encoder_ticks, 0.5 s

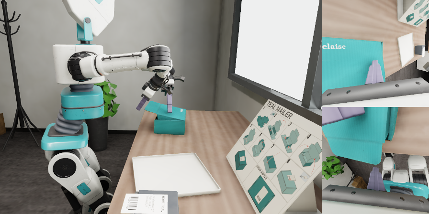R joints 101 34 -111 109 131 -52 86, 331 5 916, -34 54 -77, -58 -77 -28, 0. L joints 85 22 -92 75 117 -65 30, 497 -35 896, -16 -56 -81, -22 -78 58, 0. Torso joints 338. Base. Camera 57 -1207 1249, 30 92 -26, 95 -31 1
3192,2440,782,3291,3541,1461,3024,0,3010,2296,1003,2901,3375,1311,2385,0,338,0,0,2048

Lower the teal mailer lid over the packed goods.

3158,2320,818,3148,3562,1437,3017,0,3006,2257,1018,2834,3392,1243,2290,0,337,0,0,2048
